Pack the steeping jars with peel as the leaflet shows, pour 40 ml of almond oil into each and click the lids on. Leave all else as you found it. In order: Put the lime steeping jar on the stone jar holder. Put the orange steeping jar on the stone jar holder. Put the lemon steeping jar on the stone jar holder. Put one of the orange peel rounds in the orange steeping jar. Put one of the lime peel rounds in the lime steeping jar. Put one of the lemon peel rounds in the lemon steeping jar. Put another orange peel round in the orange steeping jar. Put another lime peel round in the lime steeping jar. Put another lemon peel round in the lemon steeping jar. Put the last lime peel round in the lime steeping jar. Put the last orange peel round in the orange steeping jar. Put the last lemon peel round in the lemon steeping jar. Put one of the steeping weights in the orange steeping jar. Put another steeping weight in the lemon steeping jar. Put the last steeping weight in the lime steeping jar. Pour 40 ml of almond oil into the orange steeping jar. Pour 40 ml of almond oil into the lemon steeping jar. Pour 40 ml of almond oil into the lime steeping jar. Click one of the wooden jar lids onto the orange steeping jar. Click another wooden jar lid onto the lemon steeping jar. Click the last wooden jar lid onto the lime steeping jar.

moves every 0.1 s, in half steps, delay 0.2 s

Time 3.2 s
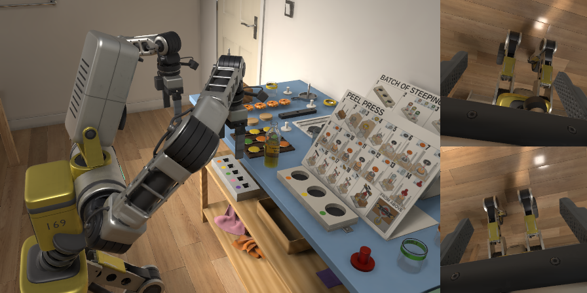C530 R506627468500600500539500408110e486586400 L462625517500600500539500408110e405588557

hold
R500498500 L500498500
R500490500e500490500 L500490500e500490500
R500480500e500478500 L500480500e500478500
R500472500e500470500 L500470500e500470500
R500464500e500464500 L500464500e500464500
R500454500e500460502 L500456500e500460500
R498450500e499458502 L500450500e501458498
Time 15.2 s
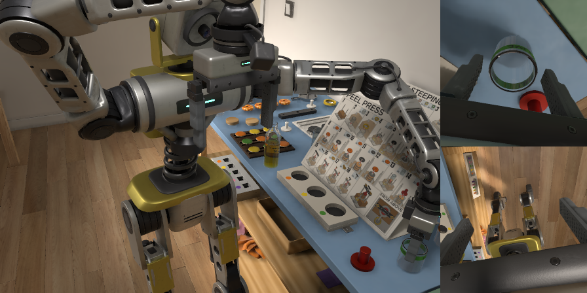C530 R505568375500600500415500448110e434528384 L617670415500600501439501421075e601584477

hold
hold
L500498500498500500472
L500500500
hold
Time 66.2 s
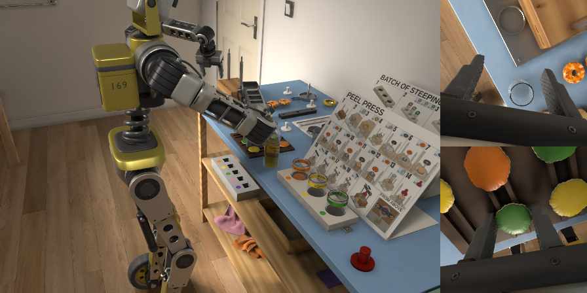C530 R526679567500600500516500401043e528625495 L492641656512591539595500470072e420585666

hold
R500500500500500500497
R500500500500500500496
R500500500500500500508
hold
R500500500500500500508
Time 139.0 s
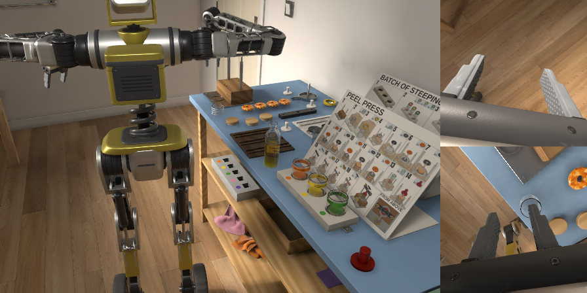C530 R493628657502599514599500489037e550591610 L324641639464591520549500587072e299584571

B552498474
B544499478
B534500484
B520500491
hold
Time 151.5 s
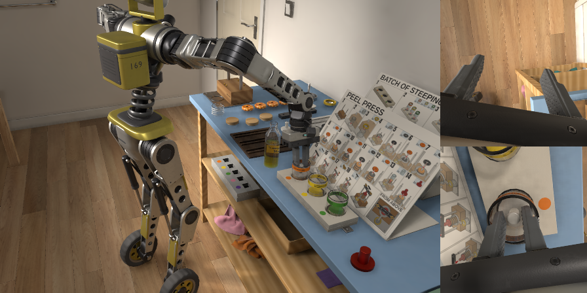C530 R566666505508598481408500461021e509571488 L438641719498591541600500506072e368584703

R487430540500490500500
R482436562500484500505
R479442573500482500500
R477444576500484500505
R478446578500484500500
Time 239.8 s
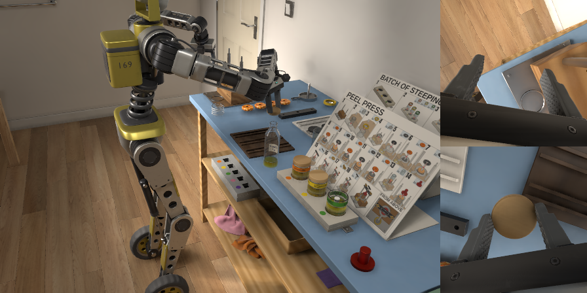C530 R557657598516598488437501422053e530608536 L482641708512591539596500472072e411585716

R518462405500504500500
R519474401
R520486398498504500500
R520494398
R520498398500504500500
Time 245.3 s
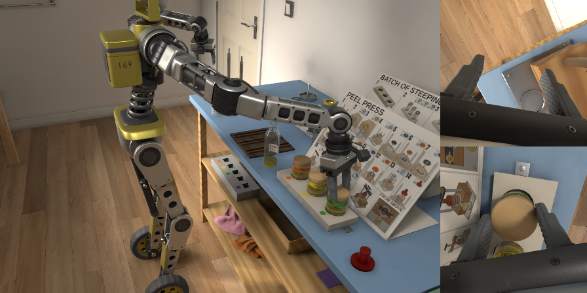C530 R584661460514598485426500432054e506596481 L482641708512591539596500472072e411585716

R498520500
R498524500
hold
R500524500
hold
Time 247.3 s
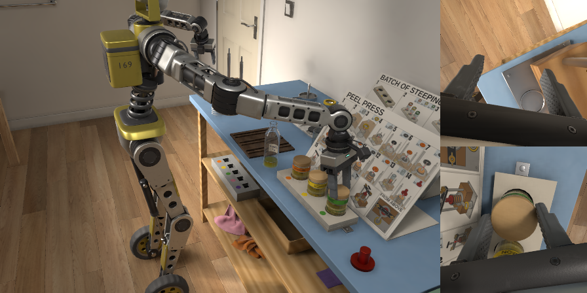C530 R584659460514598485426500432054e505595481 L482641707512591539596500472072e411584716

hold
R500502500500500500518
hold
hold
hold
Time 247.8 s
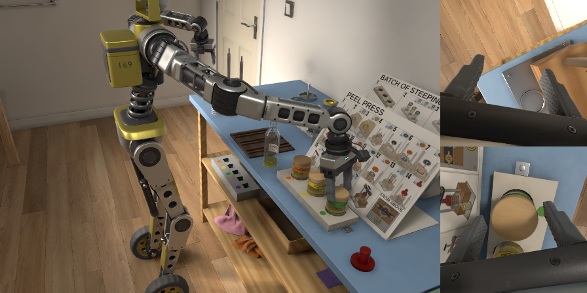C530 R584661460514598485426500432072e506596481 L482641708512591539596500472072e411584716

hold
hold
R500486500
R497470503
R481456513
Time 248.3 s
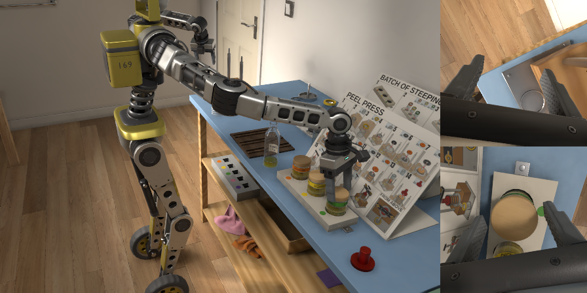C530 R583661460514598485426500432072e506596481 L482641708512591539596500472072e411585716

R463448524
R448444531
R439444538502500500512
R436444541
R438444540500500502512
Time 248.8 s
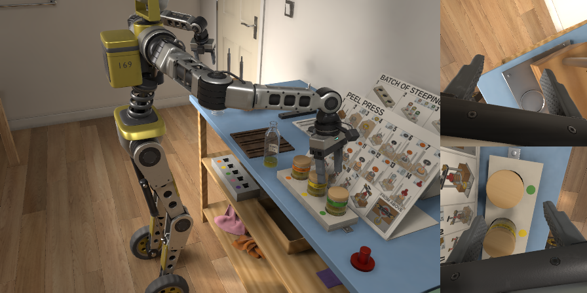C530 R573646467515598484427500432085e493586472 L482641708512591539596500472072e411584716

R441448537
R447454534502500501513
R459464527
R473476517
R486488510
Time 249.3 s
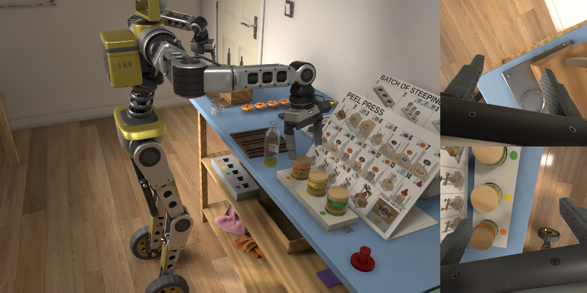C530 R558633476514598485427500432110e482579468 L482641708512591539596500472072e411585716

hold
hold
hold
hold
hold
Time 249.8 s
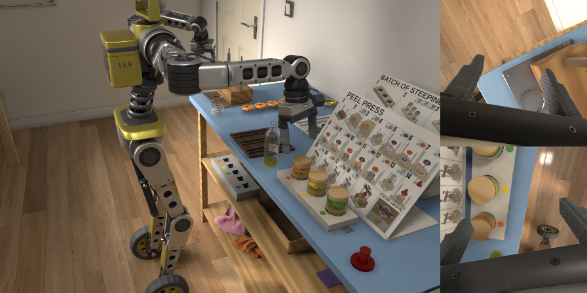C530 R556631478514598485427500432110e479577467 L482641708512591539596500472072e411584716

hold
hold
hold
hold
hold
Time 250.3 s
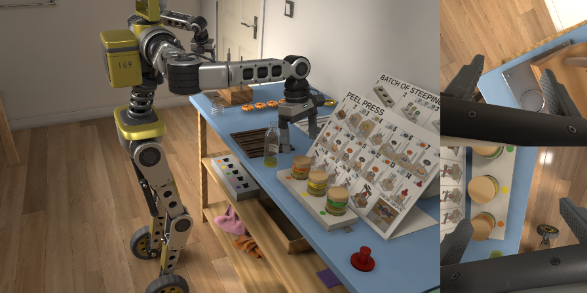C530 R556631478514598485427500432110e479577467 L482641708512591539596500472072e411585716

hold
hold
hold
hold
hold
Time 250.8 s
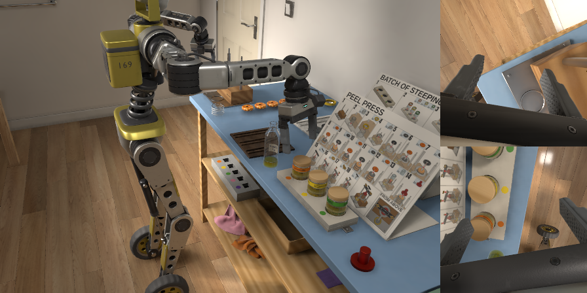C530 R556631478514598485427500432110e479577467 L482641708512591539596500472072e411585716

hold
hold
hold
hold
hold
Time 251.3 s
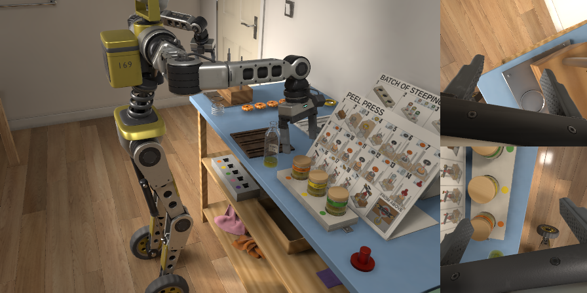C530 R556631478514598485427500432110e479577467 L482641708512591539596500472072e411585716

done
